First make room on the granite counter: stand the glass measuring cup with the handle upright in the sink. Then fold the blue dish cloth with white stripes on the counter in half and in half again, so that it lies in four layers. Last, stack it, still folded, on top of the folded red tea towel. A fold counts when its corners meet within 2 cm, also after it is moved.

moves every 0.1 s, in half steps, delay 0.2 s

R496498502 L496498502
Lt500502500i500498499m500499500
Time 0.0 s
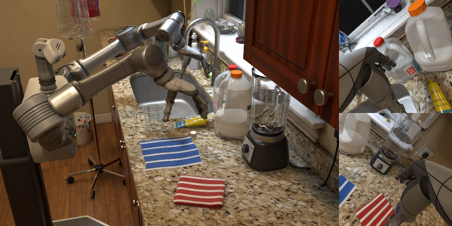C526 R509635522500600500597500522104t509490633i525612635m507613635r489613631e411610473 L524648644500600500403500478104t509510633i525388635m506387635r489387631e448620706

Lt499509497i500488495m500493497r500497499
Lt498519490i500479487m500484490r500492495
Lt498524486i500476481m500477484r500482488
Lt498519487i500482483m500479483r500475482
Lt499511491i500490489m500489489r500483486
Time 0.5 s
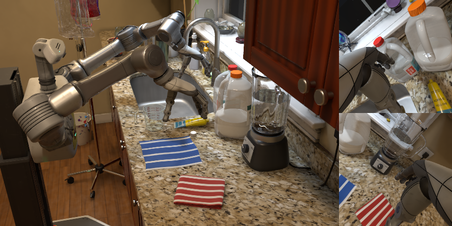C526 R509635522500600500597500522104t509490633i525612635m507613635r489613631e411610473 L524648644500600500403500478104t507524626i525372626m507376629r489381628e448620706

Lm500494493
Lr500495494
Li500501500m500500501r500499499
L490502499500506500500t500499500i500504504m500505505r500505505
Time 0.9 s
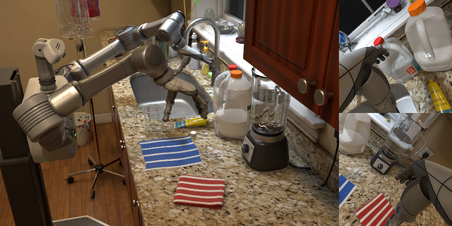C526 R509635522500600500597500522104t509490633i525612635m507613635r489613631e411610473 L524648644500600500403500478104t506539616i525358612m507359613r488360612e448620706

L477506493500518500500t501495503i500507507m500508508r500510509
L465508491500528500500t501492507i500510509m500510508r500511510
L457510489498532499500t501489509i500511509m500510508r500511509
L454510486498534499500t501489508i500511509m500511508
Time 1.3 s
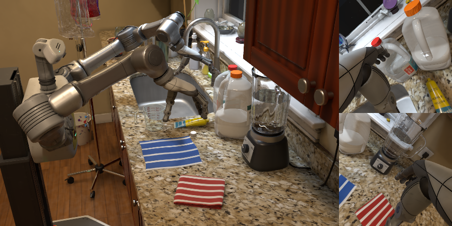C526 R509635522500600500597500522104t509490633i525612635m507613635r489613631e411610472 L521650643500600500401500487104t506536617i525363617m507364620r489366617e447622709

L455512487500536500500t501489506i500510508m500505504r500505504
L455512484499536502500t501492503i500504503m500505503r500504502
L455512487499536502500t500497501m500500501
L454512486499536502500t498499500i500505501m500504501
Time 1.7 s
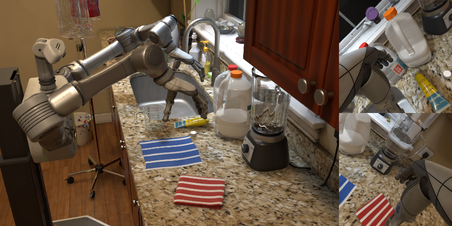C526 R509635522500600500597500522104t509490633i525612635m507613635r489613631e411610472 L512652639501600500401501513104t507522627i525377629m507375628r489375625e444627716

L454512486499536502500t499506497i500502501m500501501
L455512484499536502500t500501499m500501501
L455512484500536500500t500499499m500500501
L455512487500536500500t500498501i500499500
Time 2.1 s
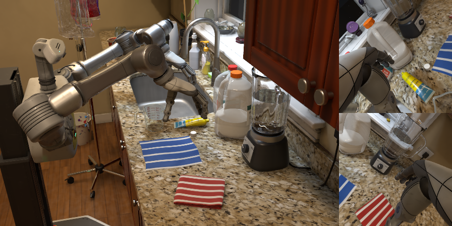C526 R509635522500600500597500522104t509490633i525612635m507613635r489613631e411610472 L502655636501600500408501540104t507522627i525379629m507378629r489378626e443632721

L455512487499536502500t499488504i500507503m500505501
L454512486499536502500t500499500i500500501m500501500
L454512486500536503500t500491502i500504501m500502500
L452518485499536502500t499504498i500497498m500497499
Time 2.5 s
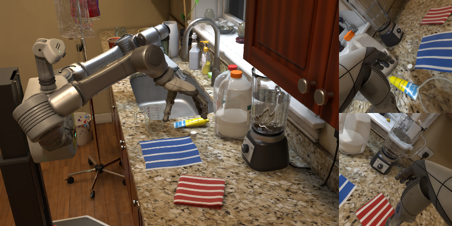C526 R509635522500600500597500522104t509490633i525612635m507613635r489613631e411610472 L493658632501600500423501563104t508515630i525382631m506381631r489378626e442638724

L446528482499534502500m500498500
L448540483500524500500
L455548484500512500500
L468538491
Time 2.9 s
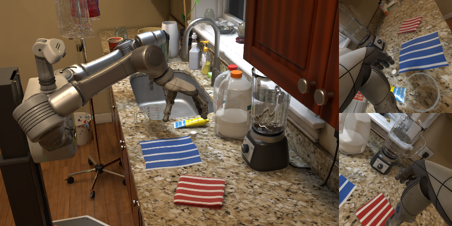C526 R509635522500600500597500522104t509490633i525612635m507613635r489613631e411610472 L482664628501600500442500581104t508518628i525379629m506378630r489378626e443644726

L484516497
hold
hold
hold
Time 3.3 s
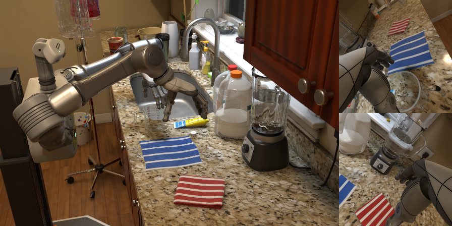C526 R509635522500600500597500522104t509490633i525612635m507613635r489613631e411610473 L477670626501600500444500583104t508518628i525379629m506378630r489378626e442647726

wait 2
L496496502
hold
L497498503
hold
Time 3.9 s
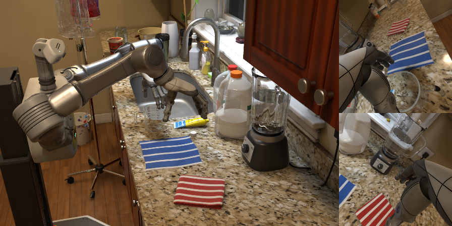C526 R509635522500600500597500522104t509490633i525612635m507613635r489613631e411610473 L477670626500600500444500583104t508518628i525379629m506378630r489378626e442647726

hold
L496510502
L496520502
L497524500
L497524500
L497526500
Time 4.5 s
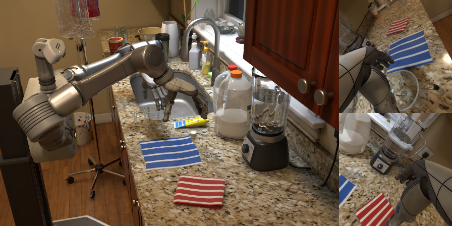C526 R509635522500600500597500522104t509490633i525612635m507613635r489613631e411610473 L477673627500600500444500583104t508518628i525379629m506378630r489378626e442649727

L499526502
L496524502
L496520502
L499512502
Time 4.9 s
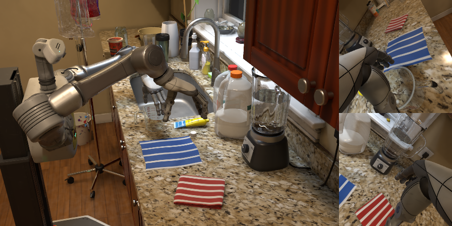C526 R509635522500600500597500522104t509490633i525612635m507613635r489613631e411610473 L477679626500600500444500583104t508518628i525379629m506378630r489378626e442652728

hold
hold
hold
Lt500497502i500501501m500504502r500502502
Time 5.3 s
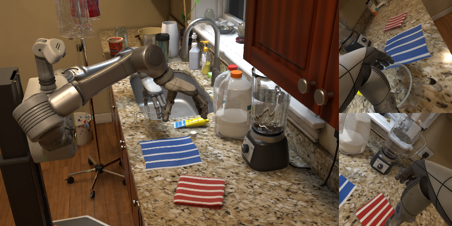C526 R509635522500600500597500522104t509490633i525612635m507613635r489613631e411610472 L477681626500600500444500583104t508518628i525379629m506378630r489378626e442653728

Lt501494504i500505503m500507504r500506504
Lt501491505i500508505m500510504r500509505
Lt501489504i500510505m500511503r500510504
Lt501490502i500511503m500511501r500510502
Lt501491501i500510502m500510501r500511500
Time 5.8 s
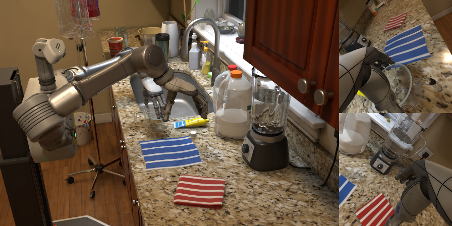C526 R509635522500600500597500522104t509490633i525612635m507613635r489613631e411610472 L477681626500600500444500583104t509510633i525387634m506389635r489387631e442653728

Lt501497500i500501500m500509500r500511500
Lt500502499m500499500r500510500
Lt499495501i500508501m500503500r500502500
L496498502t499478502i499519502m500508500r500501500
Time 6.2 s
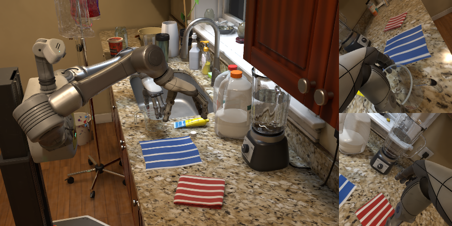C526 R509635522500600500597500522104t509490633i525612635m507613635r489613631e411610473 L477681626500600500444500583093t510504633i525392635m506396635r489401631e442653728

Lt500465500i499524501m500513499r500502500
Lt500466499i499519501r500505500
Lt501460500i498525499m500519499r500508500
Lt501460500
L497482500t501460500i498523499r500508500
L497454503t501459499m500517498
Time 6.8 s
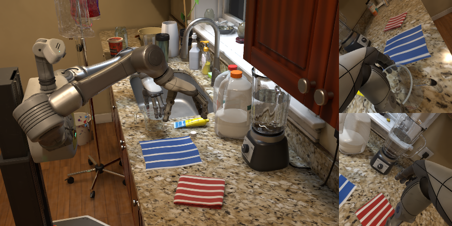C526 R509635522500600500597500522104t509490633i525612635m507613635r489613631e411610473 L477681626500600500444500583086t510502634i525400636m506398635r488402631e442653728

L497432503t501459499
L496426502t501459499r501507500
L497442500t501460499
L497470500t501460499
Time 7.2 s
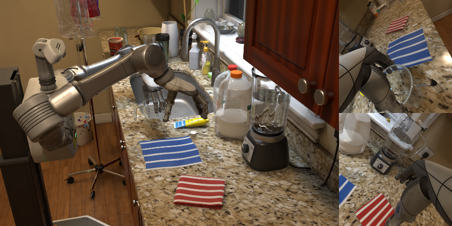C526 R509635522500600500597500522104t509490633i525612635m507613635r489613631e411610472 L477671626500600500444500583086t510502634i525401636m506399635r488402631e443647726

Lt501460499
Lt501460499
Lt501460499
L503496518500496500500t501460499
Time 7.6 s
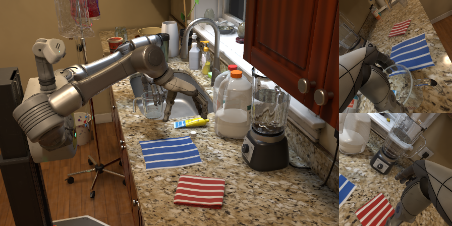C526 R509635522500600500597500522104t509490633i525612635m507613635r489613631e411610473 L477666626500600500444500583086t510502634i525401636m506399635r489402631e443645726

L512496547500486500500t501460499
L519496575500478500500t501460499
L521496591500472500500t501460499
L525494596500470500500t500460499e444496552
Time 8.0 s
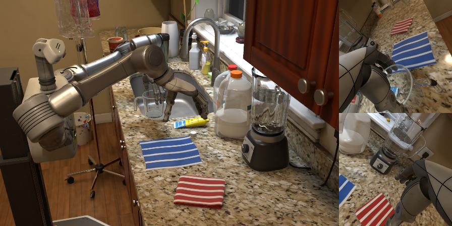C526 R509635522500600500597500522104t509490633i525612635m507613635r489613631e411610472 L479666633500600500438500579086t510502634i526401636m507399635r489402631e437645731

L526494598500470500500t500460499e443494546
L527494596500470500500t500460499e446494540
L528494599501470498500t500460499
L528496599503470500500t500460499
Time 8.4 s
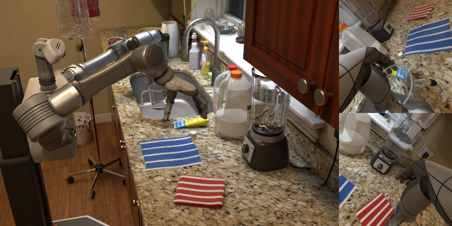C526 R509635522500600500597500522104t509490633i525612635m507613635r489613631e411610472 L485666654500600499422501563086t510502634i525401636m507399635r489402631e425645742

L526494598502470501500t500460499
L526496598500470500500t500460499
L525502596501470498500t500460499
L524518591501472498500t500460499
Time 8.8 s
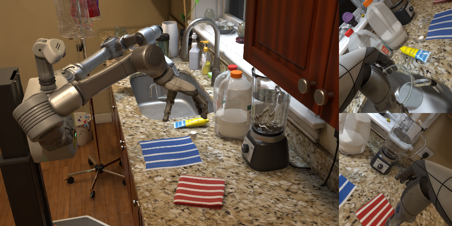C526 R509635523500600500597500522104t509490633i525612635m507613635r489613631e411610472 L491665675500600499410500544086t510502634i525401636m507399635r489402631e414644749

L522540581501474498500t500460499
L518564561501480498500t500460499
L509584535502488501500t500460499
L502594515t500460499
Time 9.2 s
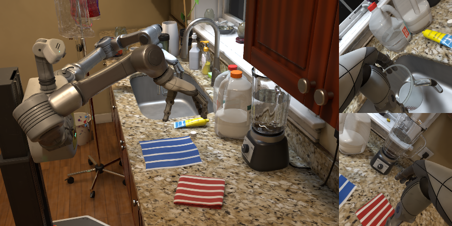C526 R509635523500600500597500522104t509490633i525612635m507613635r489613631e411610472 L497672694500600499403501524086t510502634i525401636m507399635r489402631e407648753

L499598504t500460499
L497598500t500460499
L498598499t500460499
L498598499t500460499
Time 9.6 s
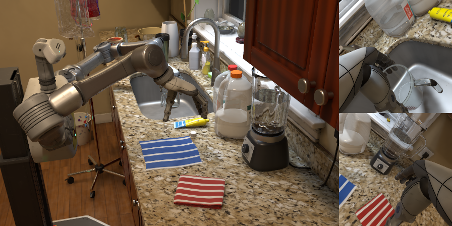C526 R509635523500600500597500522104t509490633i525612635m507613635r489613631e411610473 L498694698500600500402500521086t510502634i525401636m507399635r489402631e404656755

L498596499t500460499
L496596499t500460499
L496594499t500460499e503540497
L497582500t500460499e503534497
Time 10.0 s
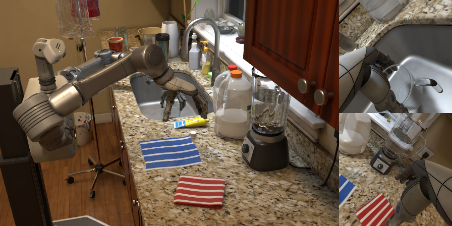C526 R509635523500600500597500522104t509490633i525612635m507613635r489613631e411610473 L498716698499600500402499521086t510502634i525401636m507399635r489402631e404666755

L497564500t500460499
L498544499t500460499
L498528499t500460499
L498514499t500460499
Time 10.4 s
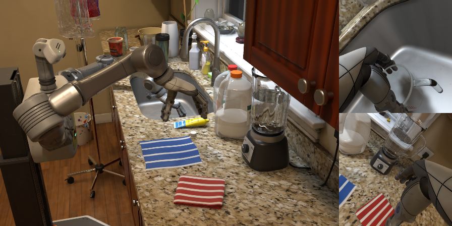C526 R509635523500600500597500522104t509490633i525612635m507613635r489613631e411610473 L498734698499600500402499521086t510502634i526401636m507399635r489402631e404673754

Lt500460499
Lt500460500m500517499
Lt500460500
Lt500460499i497522499r501507500
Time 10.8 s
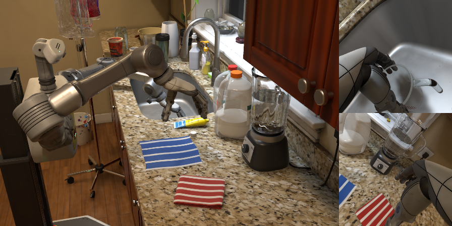C526 R509635523500600500597500522104t509490633i525612635m507613635r489613631e411610473 L498737697500600500402500521086t510502634i526401636m507399635r489402631e404674754

L499502502t499480502i498511501m500509500r501504500
Lt500501500i501500500m500501500r499500500
Li500499500m500499500r500499500
Lr500499500
Lt500499500i499500500m500499500r500499500
Lt500499501i500499500m500499500r500499500
Lt500503500i500495500m500495500r500495500
Lt499507498i500490500m500490500r500488500
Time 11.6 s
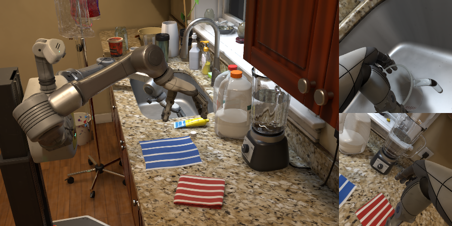C526 R509635522500600500597500522104t509490633i525612635m507613635r489613631e411610473 L498737698500600500402500521092t509506634i525398635m507396635r488401631e404674754

Lt499511494i499484496m500488497r500484498
Lt498514492i499483493m500489496r500485496
Lt499511494i499485492m500490494r500488495
Lt499505497i500489493r500493496
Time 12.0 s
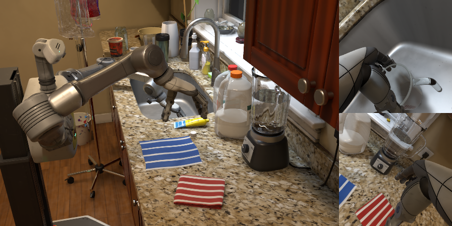C526 R509635523500600500597500522104t509490633i525612635m507613635r489613631e411610473 L498737698500600500402500521104t508516630i525385634m507385634r488386630e404674754

Lt500501500i501494496
Lt500499500
Li500503501
hold
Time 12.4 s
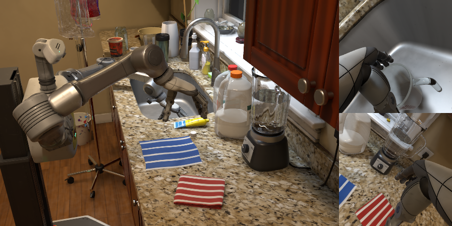C526 R509635523500600500597500522104t509490633i525612635m507613635r489613631e411610473 L498737698500600500402500521104t507522627i525373627m507377629r488377625e404674754

hold
Li500501500
hold
L498498499
hold
L498498499
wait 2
Rt500501500i500499500m500498500r500498500 L497466500t500498501i500502501m500501501r501502501
Rt501505501i500495501m500495500r500495500 L497432500t501495503i500506503m500505503r501505503
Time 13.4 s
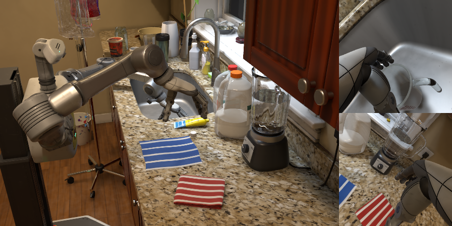C526 R509635523500600500597500522104t509490633i525612635m507613635r489613631e411610473 L498737697500600500402500521104t508520627i525377628m507377629r488377625e404674754

Rt501508500i500492500m500492500r500492500 L498410499t501492505i500509505m500508505r500508505
Rt502510500i500491500m500490500r500490500 L498400499t501490506i500510506m500510506r500510505
Rt502510500i500491500m500490500r500490500 L499394502t501490504i500510504m500510503r500511503
Rt502510500i500490500m500489500r500490500 L498394499t500502499i500511502m500511502r500511501
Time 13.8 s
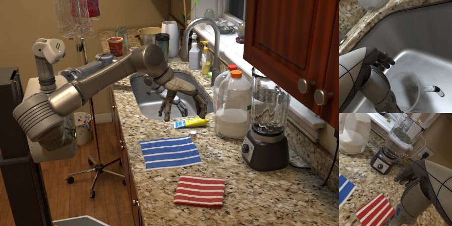C526 R509635523500600500597500522088t510499634i525603636m506604635r489604631e411610473 L498719697500600500402500521104t508513632i525385634m507385634r489385630e404666755

Rt502510500i500489500m500489500r500490500 L497396497t500502499i500510500m500511500r500510500
Rt501505500i500490500m500490500r500490500 L497398492498498499500t500500501i500509500m500511500r500510500
Rt500510500i500496500m500497500r500495500 L497402476498496499500t501493502i500509500m500510500r500510500
Rt500501500m500499500r500499500 L496408459500496500500t501491501i500510500m500510500r500511500
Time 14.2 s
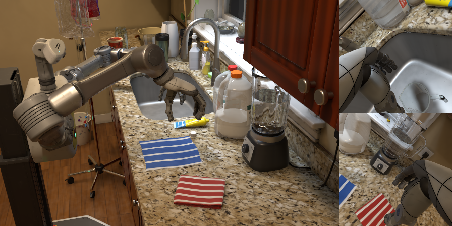C526 R509635523500600500597500522063t512510634i525590636m506590635r489591631e411610473 L498697697500600500402500521096t509511632i525399635m507399635r489399631e405656754

Rt500502500i500498500m500498500r500498500 L493422438500494500500t502490501i500510500m500510500r500505500
R497502500t500508499i500494499m500496499r500498500 L492440421500492500500t502490500i500504500m500505500r500505500
R494512510t501523497i499487499m500493499 L491460407500490500500t502490500i500504500m500504500r500504500
R490524520t500502500i500499500m500499500 L489478400500490500500t502489500
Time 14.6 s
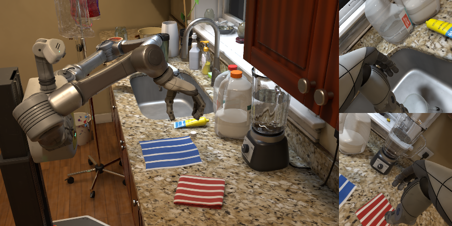C526 R509635523500600500597500522054t513516634i525586635m506587635r489588631e411610473 L497680684501600500401501516072t511499634i525411636m507411635r489409631e413648750

R486536531t499492501i500505501m500502501 L489488400500490500500t501494500i500501500m500501500
R485544538 L488492399500490500500t500490500i500506499m500504499
R484546539501500498500 L489494397501488498500t500499500i500501500m500501500
R484548539t500498500 L489494397501488498500t500498500i500499500
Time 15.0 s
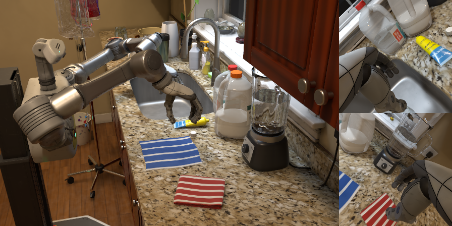C526 R507643529500600500597500522053t513517634i524586636m506586635r489587631e411611472 L495677662500600500400500508058t512488634i525414635m506413635r489412631e428644739

R484548539501498498500 L489494400498490499500
R483548541 L488494399498490499500m500499500
R481548542 L488494399500490500500t500499500
R483548541 L488494399500490500500
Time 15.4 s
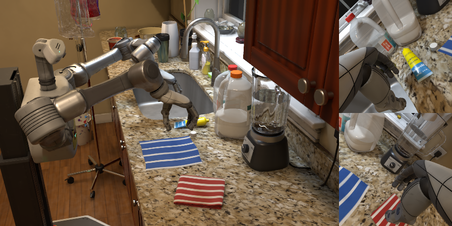C526 R504654538501600500597499523055t513515634i524586636m506587636r489587631e412611472 L493676639501600500400501499056t513486634i525413635m506414635r489412631e444638722

R484548542501500498500 L489494400498490499500
R484548542 L489494400498490499500
R483544541501498498500 L489494400498490499500
R485540538 L488496402501490498500
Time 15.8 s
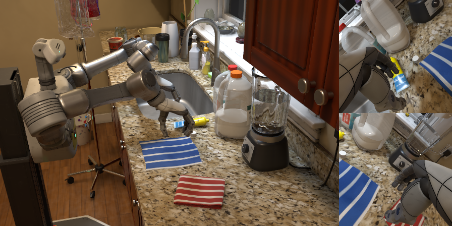C526 R501666546501600500597499523055t513515634i524586636m506587636r489587631e413606476 L492675617501600500400501491056t513485634i525413635m506413635r489412631e455633700

R488534532 L489496416501490498500e514464408
R489528525 L490496433498492499500e504462429
R492512515 L494496465
R496502507 L497496492
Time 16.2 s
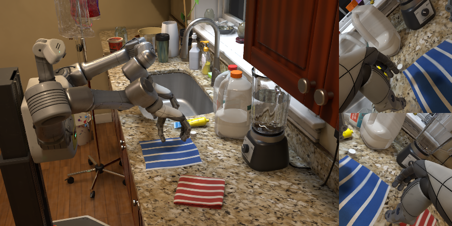C526 R499674553501600500597499524055t513515634i524586636m506587636r489587631e416602481 L490674597502600501401502483056t513485634i525413635m506413635r489412631e459626680

hold
hold
hold
hold
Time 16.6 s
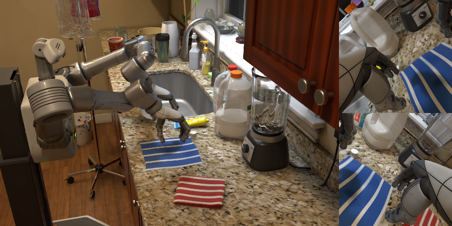C526 R499674554501600500597499524055t513515634i524586636m506587636r489587631e417602481 L490674596502600500401502483056t513485634i525413635m506413635r489412631e459626679

R497496500
R497494500
hold
hold
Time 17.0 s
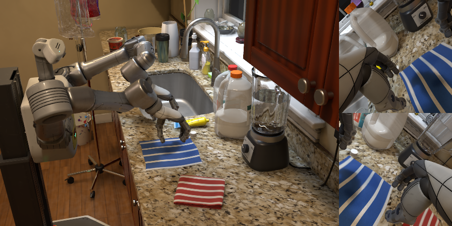C526 R499674554501600500597499524055t513515634i524586636m506587636r489587631e417602480 L490674596502600500401502483056t513485634i525413635m506413635r489412631e459626679

R496498502
hold
R496502502 L497504500
R497516500e503518500 L497516500e500518497
R497532500e503536500 L499532502e500536500
R499544502e503542503 L499544502e500546500
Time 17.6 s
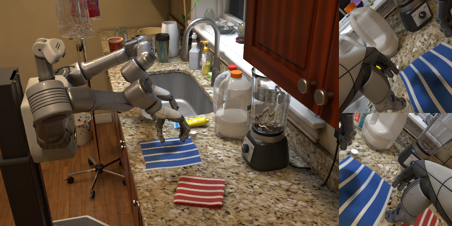C526 R498676554501600500597499524055t513515634i524586636m506587636r489587631e417604480 L490676596502600500401502483056t513485634i525413635m506413635r489412631e459627679

R499548502e506542502 L497550503e503548500
R496544502e504540501 L496544502e501546498
R496538502e502540501 L497538500e501542498
R497526500e497538503 L497528500e498538499
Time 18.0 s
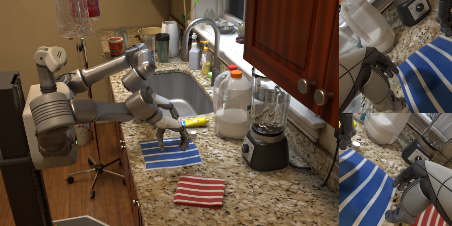C526 R498686554501600500597499524055t513515634i524586636m506587636r489587631e417613480 L490686596502600500401502483056t513485634i525413635m506413635r489412631e459637679

R499512502e497524503 L497512503e498524499
L497500503
hold
hold
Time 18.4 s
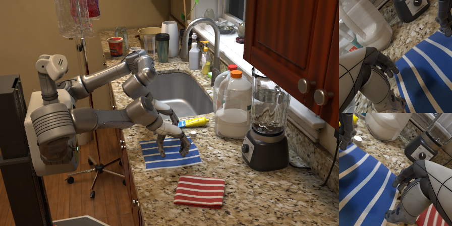C526 R499690554501600500597498524055t513515634i524586636m506587636r489587631e416619480 L490690596502600500401502483056t513485634i525413635m506413635r489412631e459642679

hold
R497512500 L497512500
R497524500 L498524499
R498528499 L500528500
